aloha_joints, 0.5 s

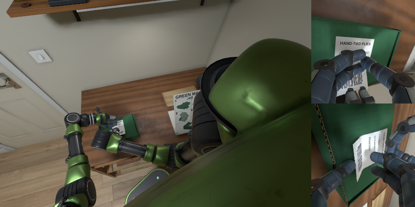R joints -37 -1 103 -6 -108 62, 455 -66 907, 56 -39 -73, 70 -24 67, 22, tips 0 -20 146, 12 19 146, -12 18 146. L joints -17 23 65 70 -89 87, 527 -96 915, -15 -48 -87, -26 -83 50, 0, tips 0 5 144, 12 -5 146, -12 -4 146. Torso joints 717. Base. Head -41 57. Camera 86 -46 1709, 40 -36 -84, -66 -75 0
[-0.297, 0.395, 1.131, 1.220, -1.559, 1.526, 0.00, 0.000, 0.005, 0.144, 0.012, -0.005, 0.146, -0.012, -0.004, 0.146, -0.646, -0.019, 1.801, -0.103, -1.883, 1.074, 0.17, 0.000, -0.020, 0.146, 0.012, 0.019, 0.146, -0.012, 0.018, 0.146, 0.717, 0.000, 0.000, 0.000, -0.721, 1.001]

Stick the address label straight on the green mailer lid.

[-0.322, 0.418, 0.978, 1.230, -1.489, 1.411, 0.00, 0.000, 0.005, 0.143, 0.012, -0.005, 0.146, -0.012, -0.003, 0.146, -0.645, -0.019, 1.801, -0.103, -1.883, 1.073, 0.18, 0.000, -0.021, 0.145, 0.012, 0.019, 0.146, -0.012, 0.018, 0.146, 0.717, 0.000, 0.000, 0.000, -0.720, 1.001]
